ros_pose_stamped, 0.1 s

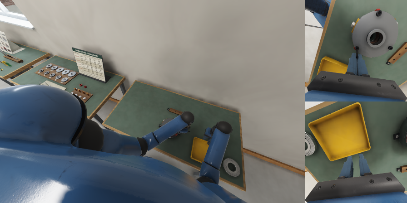R 451 -258 978, 0 0 -100, 11 99 0, 22. L 421 -57 998, 1 -2 -100, 94 33 0, 6. Base. Camera 97 29 1759, 53 23 -82, 40 -92 0
right_pose: {position: {x: 0.4510, y: -0.2579, z: 0.9777}, orientation: {x: 0.055, y: 0.999, z: -0.002, w: 0.001}}
right_gripper: {position: 0.0218}
left_pose: {position: {x: 0.4209, y: -0.0565, z: 0.9976}, orientation: {x: 0.579, y: 0.815, z: -0.006, w: 0.010}}
left_gripper: {position: 0.0055}
base: {forward: 0.0000, left: 0.0000, turn_left: 0.000}

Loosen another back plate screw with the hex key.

right_pose: {position: {x: 0.4510, y: -0.2578, z: 0.9779}, orientation: {x: 0.055, y: 0.999, z: -0.002, w: 0.001}}
left_pose: {position: {x: 0.4226, y: -0.0527, z: 0.9903}, orientation: {x: 0.509, y: 0.861, z: -0.005, w: 0.010}}
left_gripper: {position: 0.0000}
